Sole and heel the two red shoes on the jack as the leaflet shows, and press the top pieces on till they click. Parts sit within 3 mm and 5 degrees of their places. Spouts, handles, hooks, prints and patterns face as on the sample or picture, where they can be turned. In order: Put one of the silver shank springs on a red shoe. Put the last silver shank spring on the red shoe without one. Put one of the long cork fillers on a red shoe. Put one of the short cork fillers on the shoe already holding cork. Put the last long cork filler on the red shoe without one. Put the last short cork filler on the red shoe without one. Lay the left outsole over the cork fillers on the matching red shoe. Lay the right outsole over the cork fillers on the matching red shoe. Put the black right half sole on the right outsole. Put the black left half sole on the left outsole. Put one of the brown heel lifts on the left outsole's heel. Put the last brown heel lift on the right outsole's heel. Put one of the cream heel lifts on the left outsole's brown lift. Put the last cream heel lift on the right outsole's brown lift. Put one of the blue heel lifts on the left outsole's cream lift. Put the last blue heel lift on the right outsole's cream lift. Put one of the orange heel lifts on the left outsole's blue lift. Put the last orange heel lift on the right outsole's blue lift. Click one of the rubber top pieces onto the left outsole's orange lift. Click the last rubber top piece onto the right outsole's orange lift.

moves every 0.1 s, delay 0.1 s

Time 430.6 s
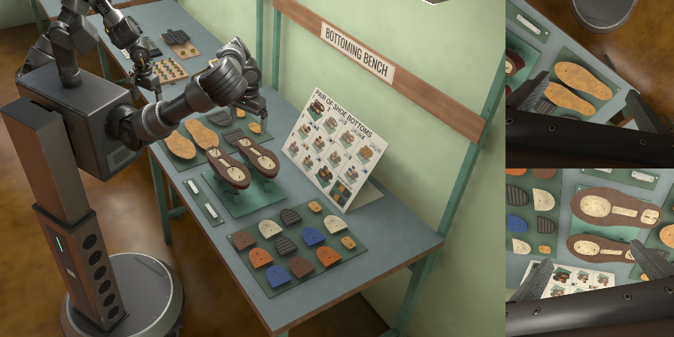C540 R492739587500600500418500558110e477657527 L398747637500600500418500558110e353650674

hold
R500497500 L500497500
R500491500e500491500 L500491500e500491500
R499482500e500482500 L500482500e500482500
R499475500e499476500 L499475500e499476500
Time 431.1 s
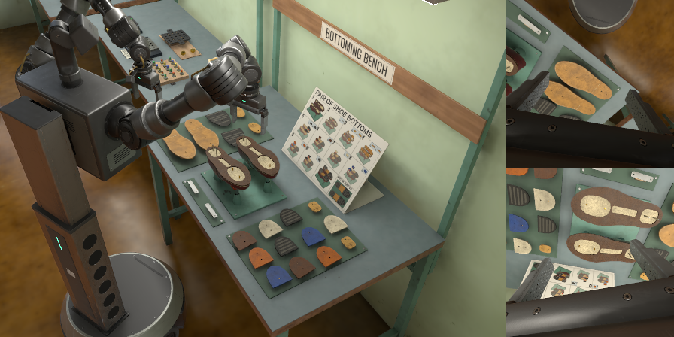C540 R493735587500600500419500558110e477654527 L398744637500600500418500558110e353646674

R499472500e498475500 L499473500e498475499
R500474500e499476500 L500474500e498476500
R500477500e500478500 L500477500e500478500
R500479500e500478500 L500478500e500478500
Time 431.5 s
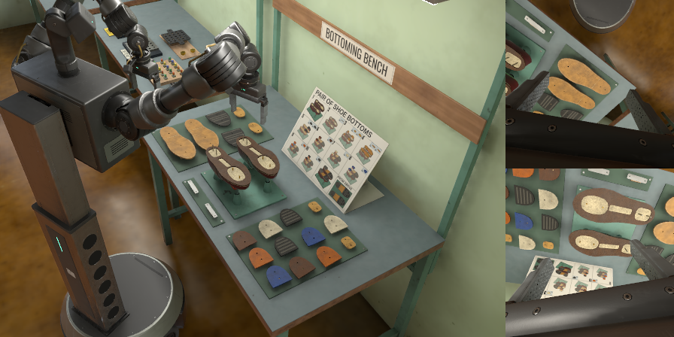C540 R492724587500600500419500558110e476644527 L398733637500600500418500558110e352637674

R500482500e502480500 L500482500e502480501
R500488500e503485500 L500489500e504485501
hold
hold
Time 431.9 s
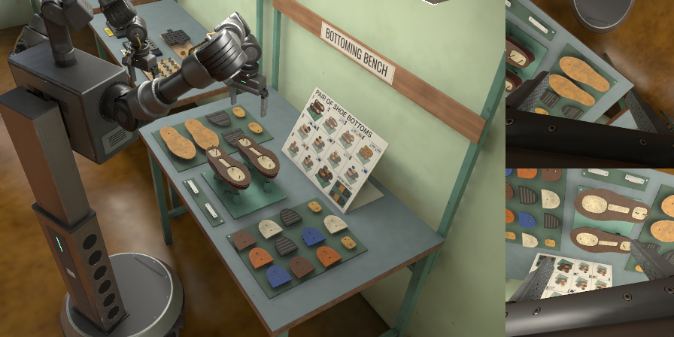C540 R492719587500600500418500558110e477638527 L398728637500600500418500558110e353631674

hold
hold
L499499500
hold
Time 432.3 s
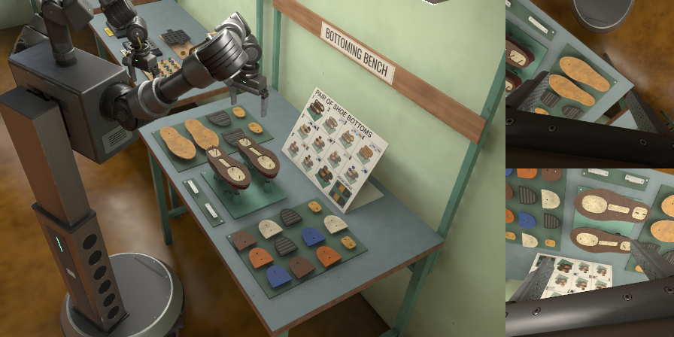C540 R492719587500600500418500558110e477638527 L398728637500600500418500558110e353631674

B500500495
B500500488
R500500500 B500500479
B500500472
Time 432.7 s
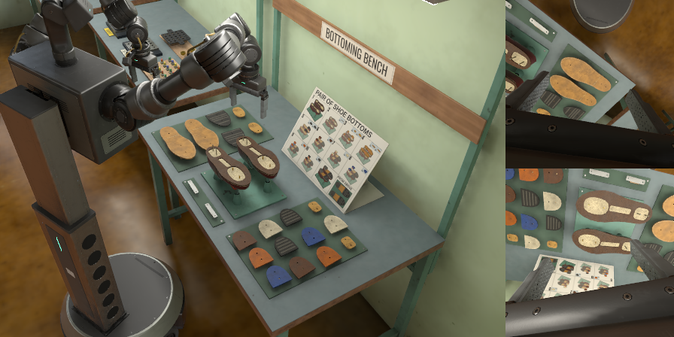C540 R493719582500600500420500561110e475638523 L400728636500600500420500561110e356631674

R500500498 B500500464
B500500458
L500500499 B500500451
B500500445
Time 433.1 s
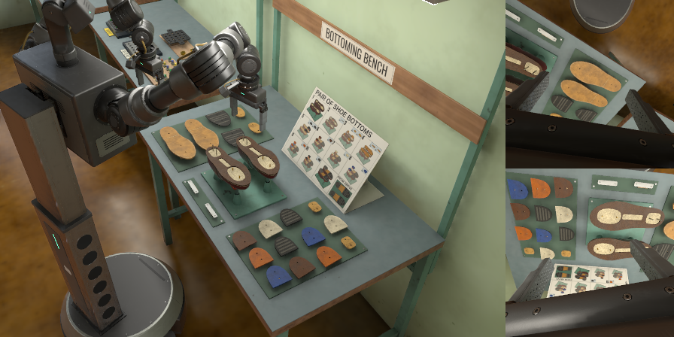C540 R492719563500600500429500570110e467638507 L407728628500600500429500570110e368631671

R500500499 B500500439
L500499499 B500500433
B500500429
R499499499 B500500425
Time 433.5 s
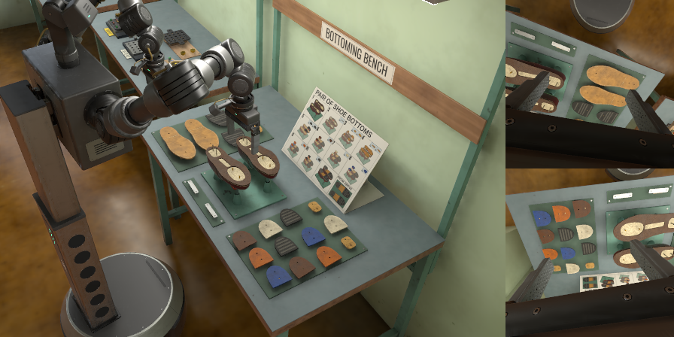C540 R486720535500600500444500583110e451638484 L416728615500600500444500583110e386631665

B500500421
B500500419
B500500419
R499500500 B500500417
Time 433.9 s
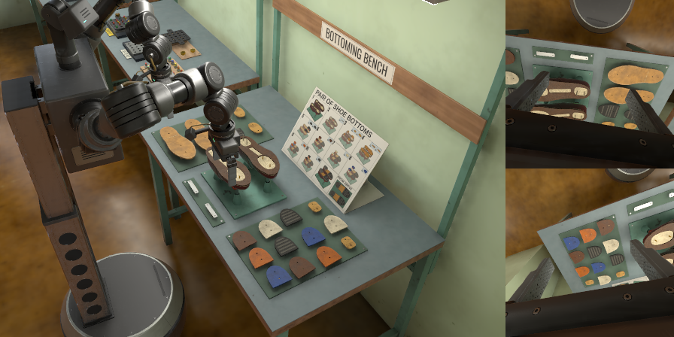C540 R472719502500600500465500594110e425638461 L422728597500600500465500594110e406631653

B500500416
B500500417
B500500420
B500500421
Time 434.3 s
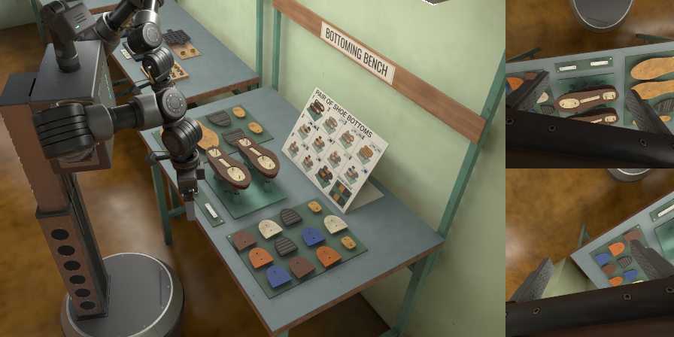C540 R449720473500600500490500599110e393638445 L425728577500600500490500599110e423631635

B500500423
B500500427
B500500432
B500500437
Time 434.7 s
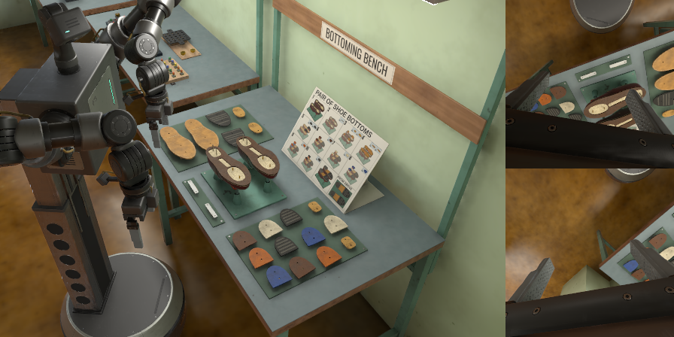C540 R423719453500600500512500599110e363638438 L422728559500600500512500599110e433631617

B500500443
B500500448
R501499501 B500500456
B500500463
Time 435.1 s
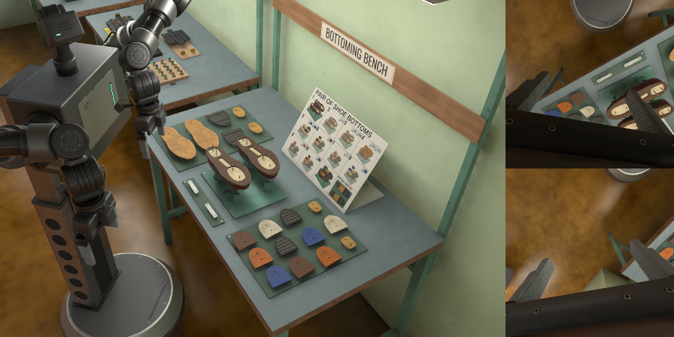C540 R402719442500600500528500596110e340638437 L418728547500600500528500596110e438631602

B500500469
R501500501 B500500478
L501500501 B500500486
R502500502 L501500502 B500500493
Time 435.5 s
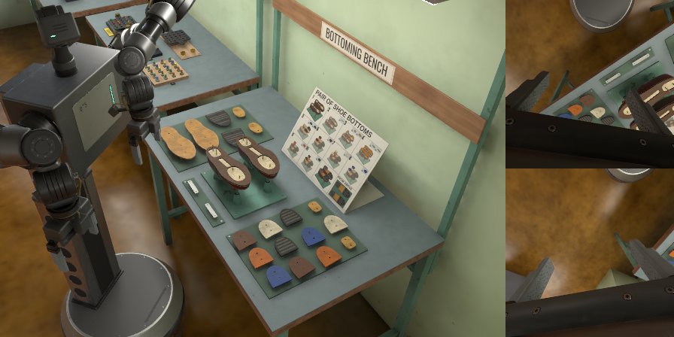C540 R392719438500600500534500594110e331638438 L416728542500600500534500594110e440631596

B506500498
B519500501
B534500500
B545500500
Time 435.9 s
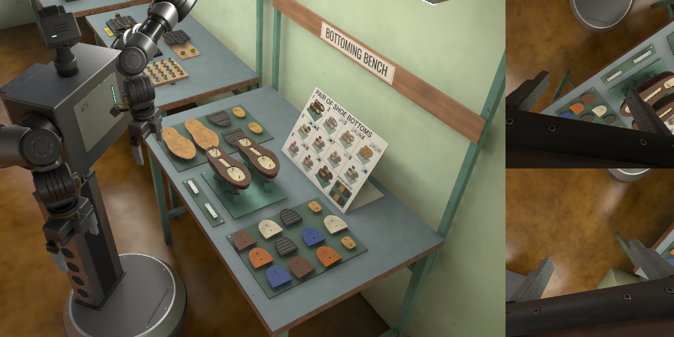C540 R397719437501600500535500594110e337638435 L421728541501600500535500594110e447631593

B554500500
B557500500
B555500499
B549500499
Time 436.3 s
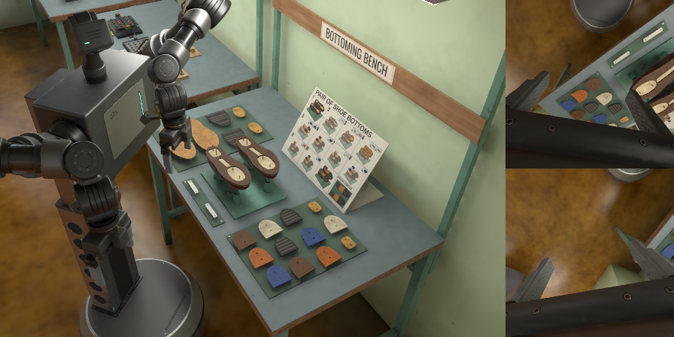C540 R422720427500600500535500594110e360638427 L446728531500600500535500594110e470631584

B538500499
B524500500
hold
B501500506
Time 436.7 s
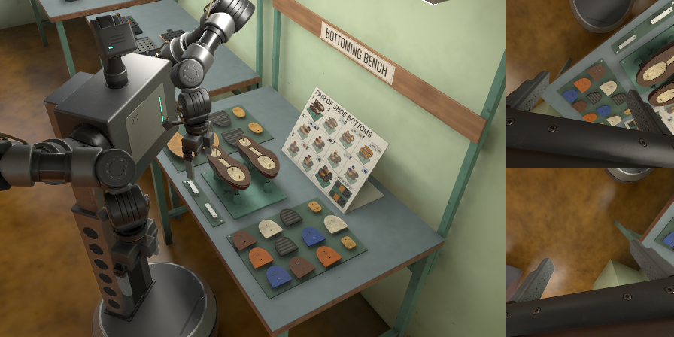C540 R433720423499600500535500594110e370638423 L458729527499600500535500594110e480631580

B499500517
B500500529
R504500501 B500500539
B500500548
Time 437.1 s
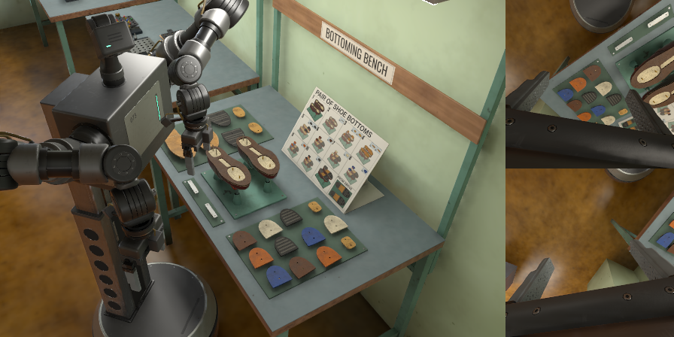C540 R442719427500600500528500596110e381638422 L458728533500600500528500596110e479631587

B500500557
R500499501 L499500502 B500500564
B500500569
R499499502 B500500574
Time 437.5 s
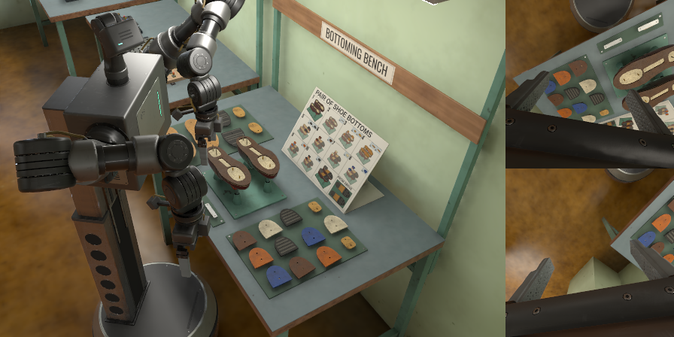C540 R467719440500600500509500600110e408638424 L463728547500600500509500600110e472631605

B500500578
B500500579
B500500578
B500500576
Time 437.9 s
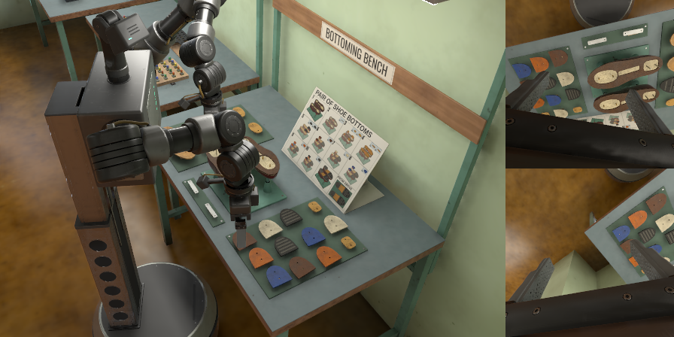C540 R494720464500600500485500599110e440638433 L465728566500600500485500599110e460631624

B500500572
B500500567
B500500561
B500500555
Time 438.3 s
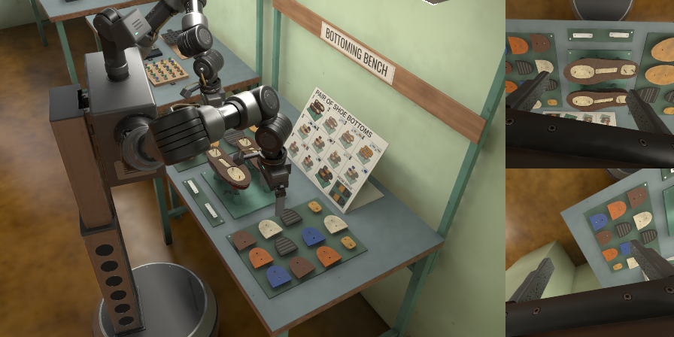C540 R512719488500600500465500594110e466638447 L462728582500600500465500594110e446631638

B500500545
B500500535
R499499499 B500500524
R499500498 B500500514
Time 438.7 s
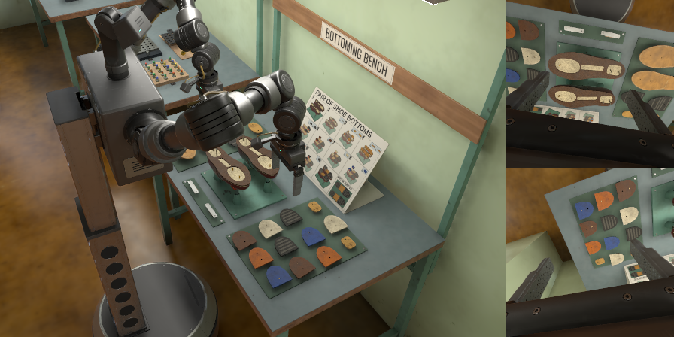C540 R520719503500600500455500589110e478638457 L460728591500600500455500589110e437631645

R499500497 L500499498
hold
hold
L500500500
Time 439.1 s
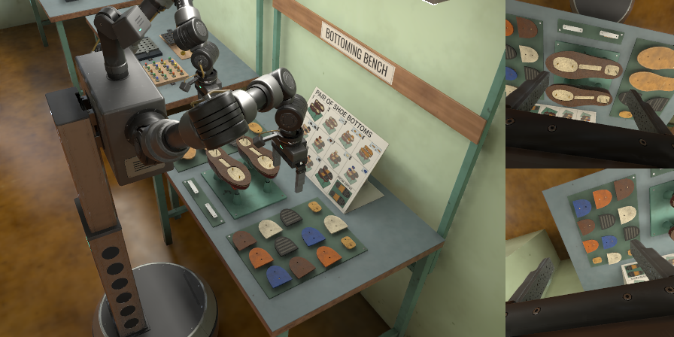C540 R520719503500600500454500589110e479638457 L459728591500600500454500589110e436631645

hold
hold
hold
R500500498
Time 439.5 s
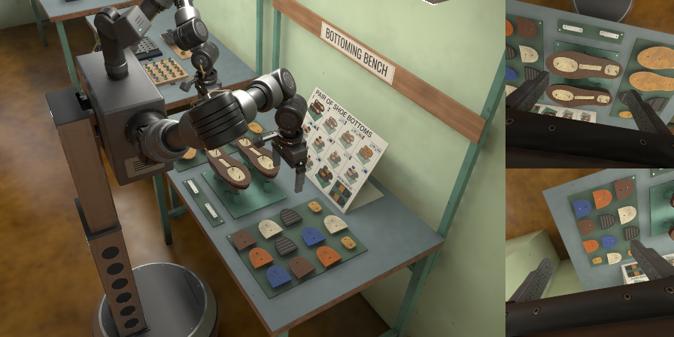C540 R520719503500600500454500589110e478638457 L459728591500600500454500589110e437631645

R500501495501500500500
R499502493502501500500
R499504490502501500500e493506488
R498505487503501499500e491507486
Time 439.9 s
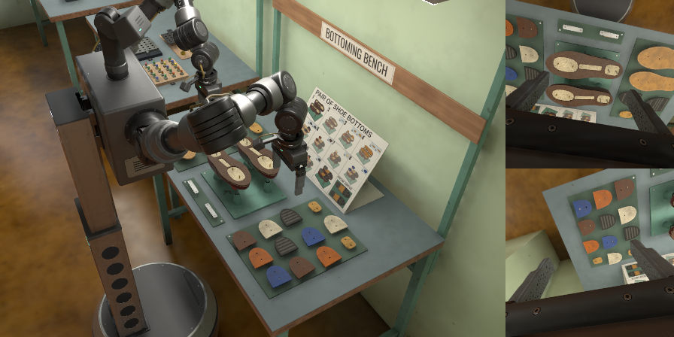C540 R520720500500600502455498589110e477640454 L459728591500600500454500589110e437631645

R498507485504501499500e489511482
R497509483505502500500e489515479
R496512482506501500500e488519477
R495515483506501500500e488523476
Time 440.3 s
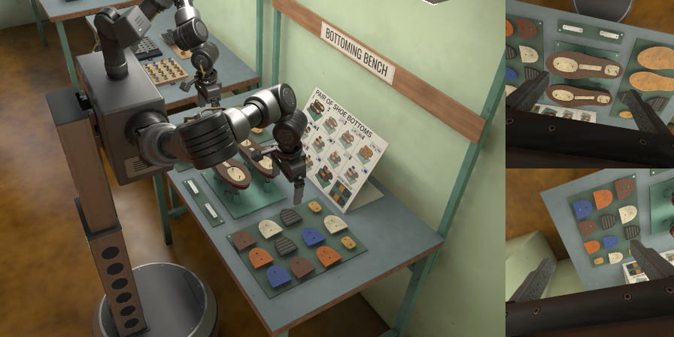C540 R519724494501600509457492590110e472646446 L459728591500600500454500589110e437631645

R494518485507500500500e489527476
R493522488508499501500e491531476
R493525492508497501500e493533477
R493528497509496501500
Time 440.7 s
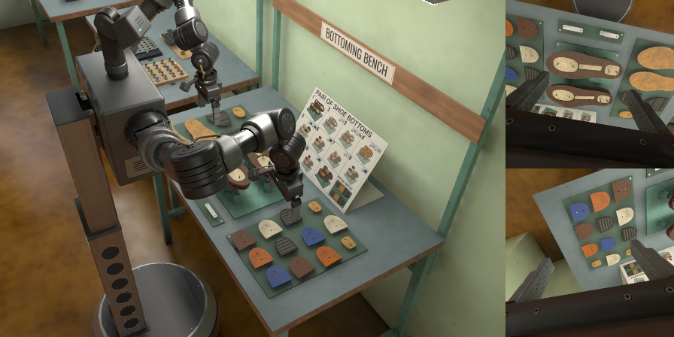C540 R516732489499598520456482588110e469658436 L459728591500600500454500589110e436631645

R493530503509495501500
R492532509510493501500e501544484
R492533515510491501500e506547488
R493533523510488500500e511547493
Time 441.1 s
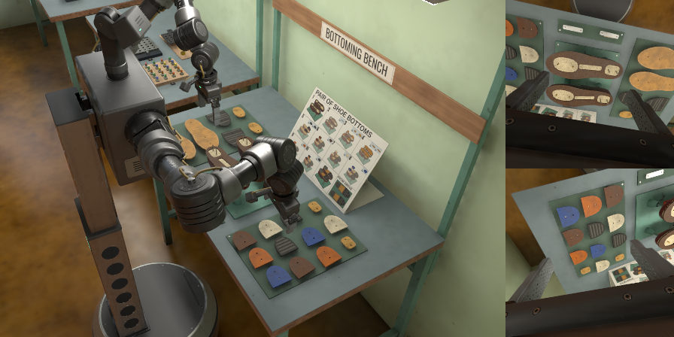C540 R513745492495594534448469580110e469675429 L459728591500600500454500589110e437631645

R493532529510486500500e516546499
R493529535509484500500e521544503
R493526539508483499500e526539509
R493523543507481498500
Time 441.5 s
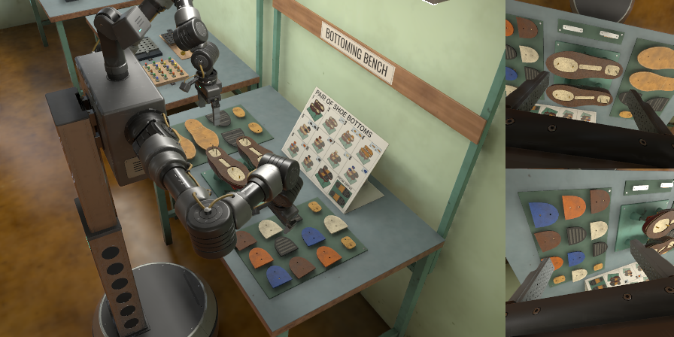C540 R510758505487589543433460562110e477693430 L459728591500600500454500589110e436631645

R493520545507479496500e532530519 Le501499501
R493517544505478496500e533524523
R494512543504477494500e534515526
R493509541502477493500e537508530
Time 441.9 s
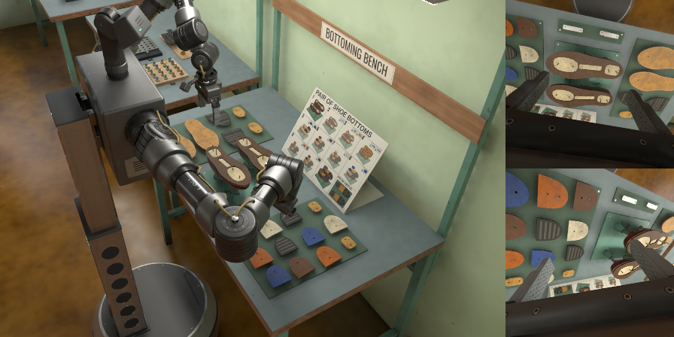C540 R508765523479587545415461535110e490703439 L459728591500600500454500589110e437631645

R494507537501476492500e536501532
R495504533499476492500e533495534
R497502527498477491500e530489533
R499501522496478490500e529483534
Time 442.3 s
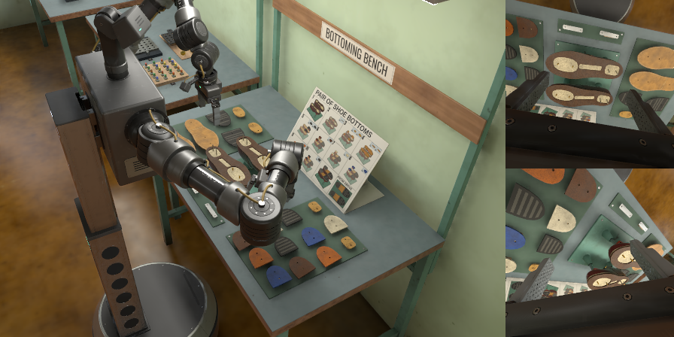C540 R506767536475590537404471505110e504702453 L459728591500600500454500589110e437631645

R501500517495479490500e526479533
R503498512494480490500e522475532
R505497508494482490500e517474529
R507496504493483490500e514472527
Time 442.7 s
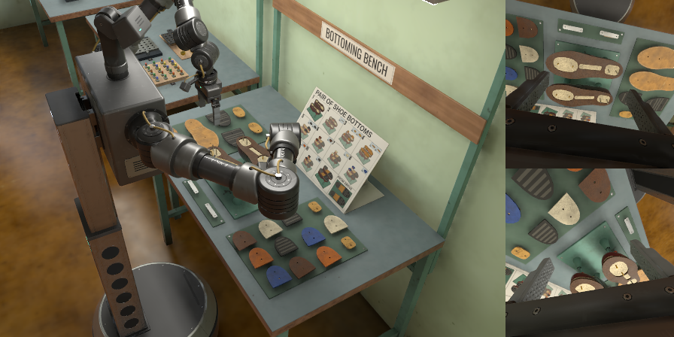C540 R507766542480595523403484479110e513692466 L459728591500600500454500589110e437631645

R509494501493485490500e510470526
R510493498493486490500e507471522
R510493497493488491500e505473520
R510493495493490492500e503475518
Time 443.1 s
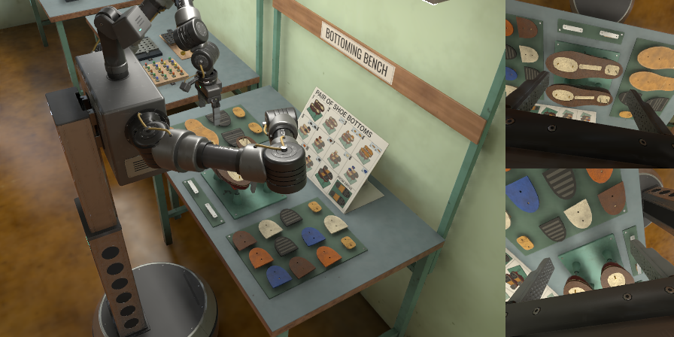C540 R511764541489599511408494461110e516681475 L459728591500600500454500589110e437631645

R510493495494492493500e501477516
R509493495494494494500e500479513
R508494495495495495500e499482511
R506495496496496496500e500489507
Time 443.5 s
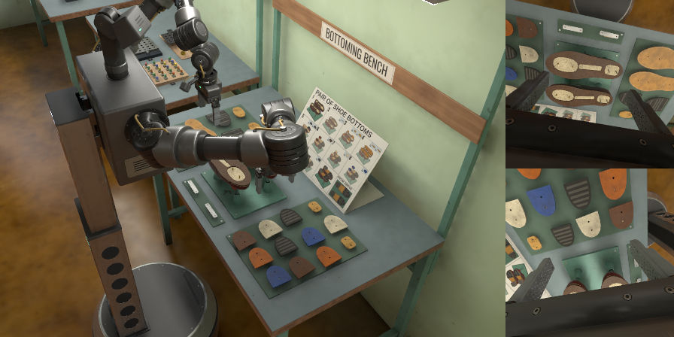C540 R515761539497600502412499453110e516672481 L459728591500600500454500589110e437631645

R503497498498497497500e500493504
R501498499
hold
hold
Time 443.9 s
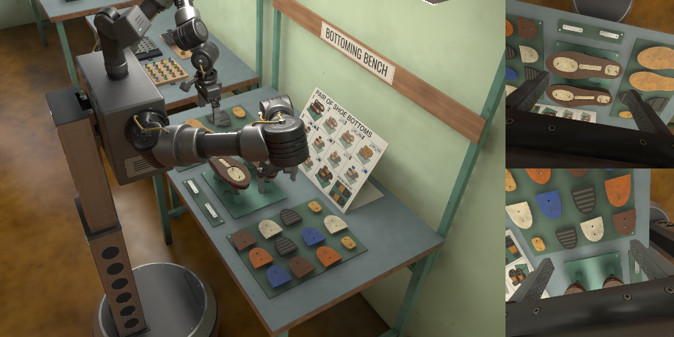C540 R516760539500600500413500450110e516671482 L459728591500600500454500589110e437631645

R500500500
hold
R500500500500500500460 L499500500500500500460
R500500500500500500460 L498505501500499500460
R500500500500500500460 L497511501500497500460
R500500500500500500460 L495519502500494500460
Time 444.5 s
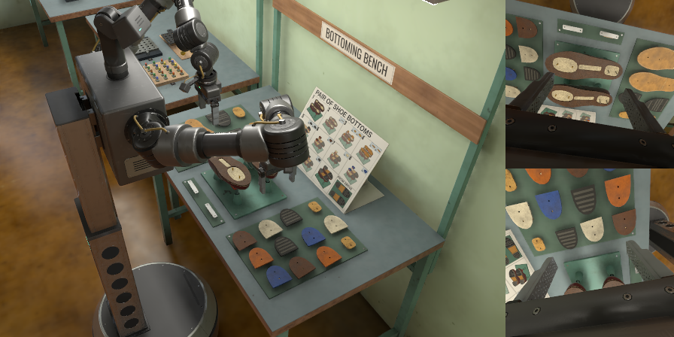C540 R516760539500600500413500450085e516671481 L459730591500600500453500588082e438632645

R500500500500500500460 L494525503500491500460
R500500500500500500460 L492531503500487500460
R499501500500500500469 L491533504500484500472
R492507503 L491534504500482500500
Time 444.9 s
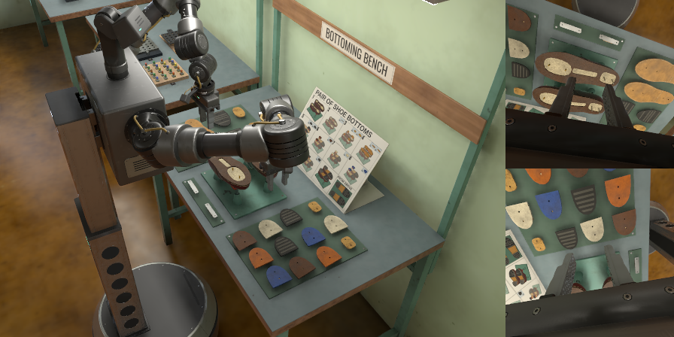C540 R516761539500600500413500450028e516671481 L456742592500600500439500579026e444639645

R483516506 L491535504500480500500e517521496
R474525510 L491535504500480500500
R466532512500500499500 L491534504500480500500
R461536513 L491535504500480500500
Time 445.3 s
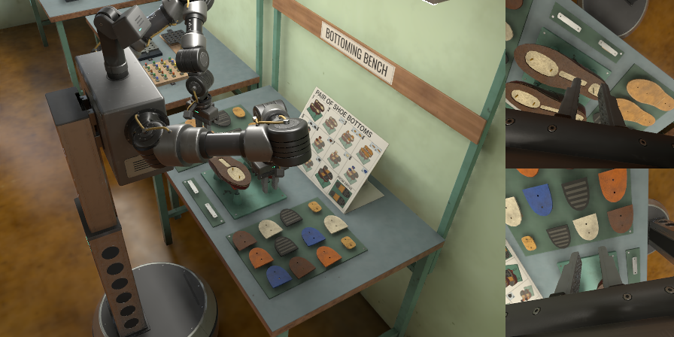C540 R506770542501600500413501450026e520676489 L452756594499600500419499559026e451648643

R459537514501500499500 L491534504500480499500
R459536514e512527548 L491535504500480499500
R458536514501500499500 L491535503500480500500
R459535514 L491534503500480500500
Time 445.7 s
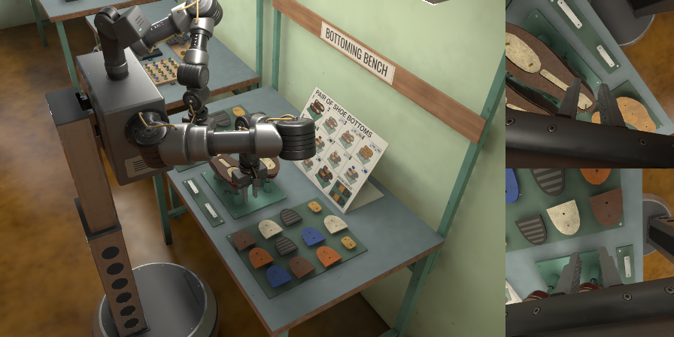C540 R490785547502600501413502450026e525687508 L449770595500600500406500534026e458660641

R459535514e501536564 L491534504500480500500
R459536515501500499500e494539569 L490535504500480500500e514543502
R460537514e488543567 L491535504500480500500e514550509
R464536513501500499500 L491534504500480499500e511557511
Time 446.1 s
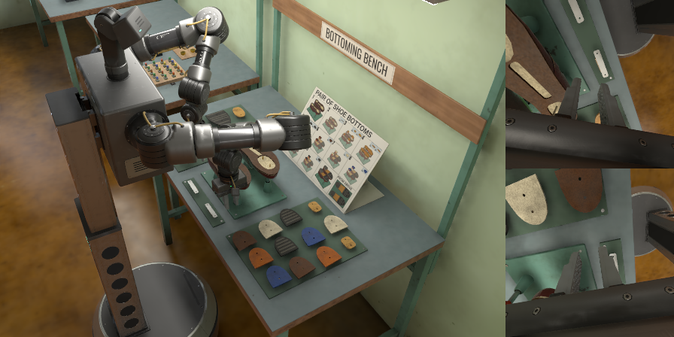C540 R473799553504600502413504450026e523703535 L445784597499600500400499506026e463677641

R470535510 L491535504500480499500e507559511
R479529506 L491534503500480500500e504553507
R487523504 L491534503500480500500e501547508
R494513501 L492533503500481500500e497547508
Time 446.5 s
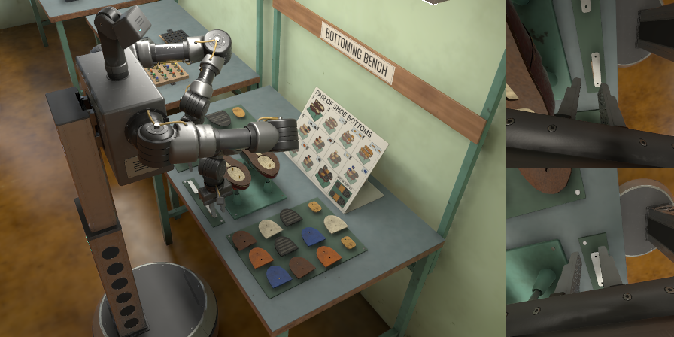C540 R464812556504600502413505451026e517718547 L442798598500600500402500478026e465698645

R498505500 L492531503500482499500e496543507
L493526503500485499500
L494522503500488500500
L495517502500492500500
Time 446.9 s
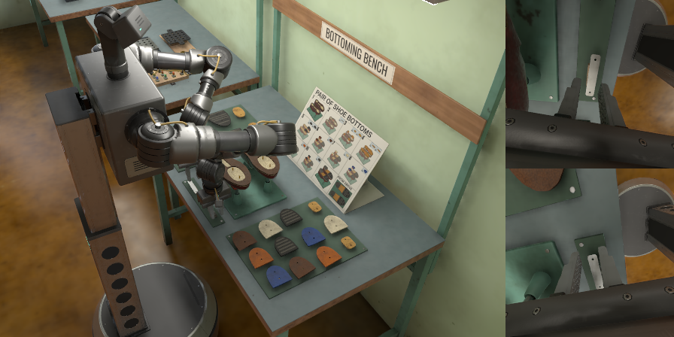C540 R464813556504600502413505451026e517719547 L439809599500600500409500458026e463713648

L496513501500495500500
R500500500 L498507500500497500500
hold
hold
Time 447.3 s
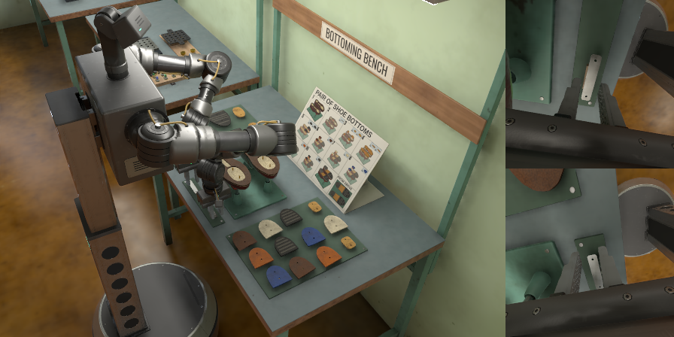C540 R464813556504600502413505450026e517719547 L438813600500600500412500453026e463716648

L500506499
L499513499
L499515499
L500511500e496514504
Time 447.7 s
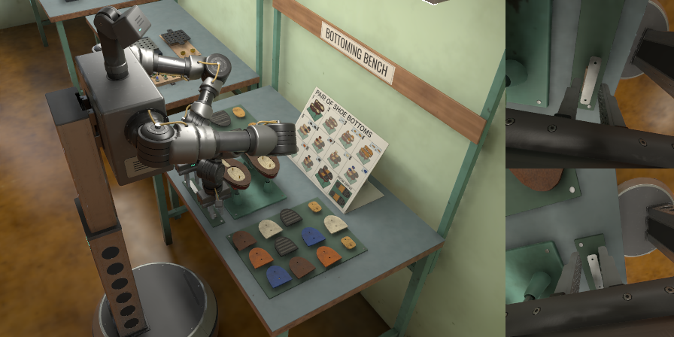C540 R464813556504600502413505451026e517719547 L438817599500600500412500453026e462720648

L500506500e496512504
Le498506502
L500500500
hold
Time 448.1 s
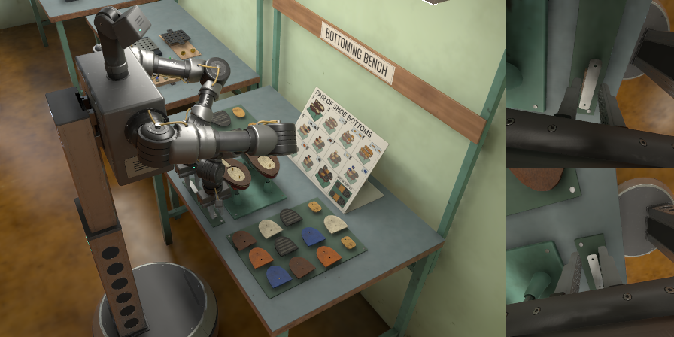C540 R464813556504600502413505450026e517719547 L438819599500600500412500453026e461723649

hold
L500500500500500500487
hold
hold
hold
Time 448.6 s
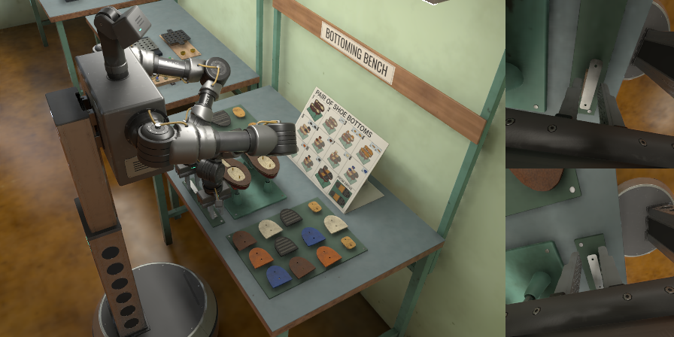C540 R464813556504600502413505450026e517719547 L438819599500600500412500453015e461723649

L500493500
L500481500
L503466500499500499500
L509453502497499498500
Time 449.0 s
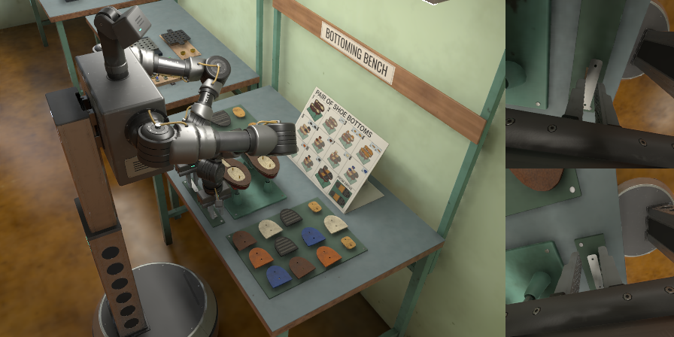C540 R464813556504600502413505450026e517719547 L438814599500600500412500453015e462717649

L516446504496499498500
L521445506496500498500
L526448508496500498500
L531451509496499498500
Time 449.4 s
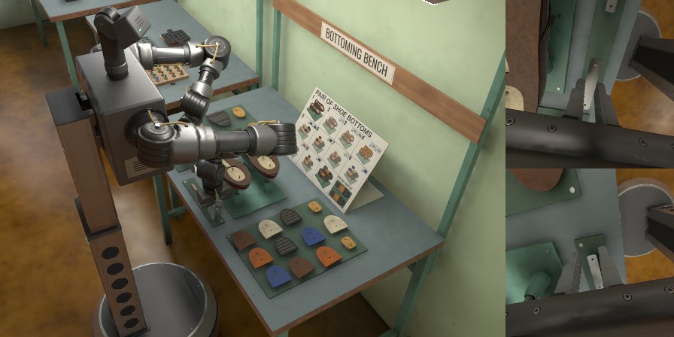C540 R464813556504600502413505450026e517719547 L445793601503600495412500452015e462697658

R500494500 L539458511496499498500e485460533
R499485501 L547469513496499498500e484472531
R495479510 L552482516496500498500e485487529
R487479523 L556492518496500498500e487497526
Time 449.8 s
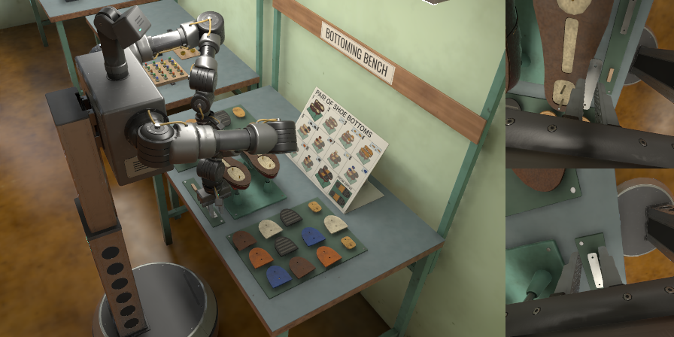C540 R463809557504600503413505450026e516714551 L461777606506599489413500451015e456685671

R484490529 L556500519496499498500
R485507525 L556506518496499497500
R491518514 L554511516496499497500
R496521505 L550515513496500497500
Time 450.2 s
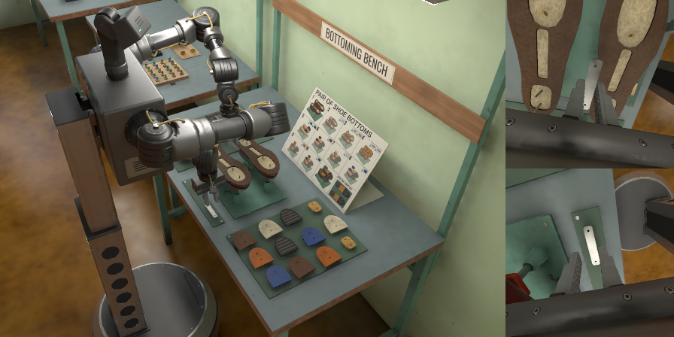C540 R458808567504600502413505450026e510715562 L484778613509598484413500451015e453688676

R500516500 L540517510
L526518507498500498500
L513515504
L504508502
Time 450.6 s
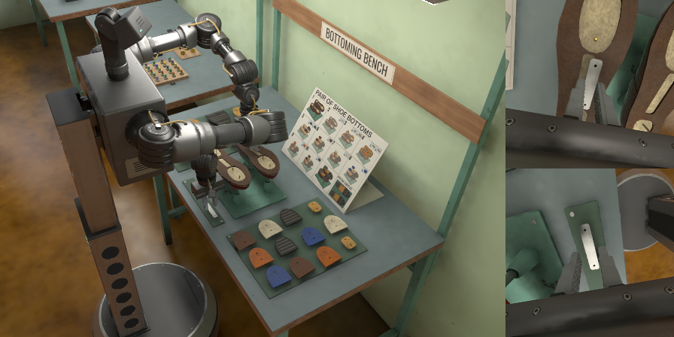C540 R458813567504600502413504451026e510719561 L498784617511597480413500451015e454694675

R499500500500500499500
R500500499
hold
hold
